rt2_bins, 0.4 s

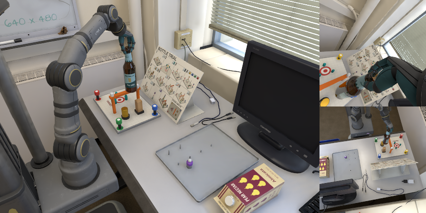R 432 270 1112, 0 0 -100, 91 41 0, 22, tips 13 22 104, 20 56 106, 6 57 105. Base. Camera 18 -670 1541, 43 68 -60, 84 -54 -1

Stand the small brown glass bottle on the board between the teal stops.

0 124 186 120 129 128 157 232 128 128 128 128 128 128 128 128 128 128 128 128
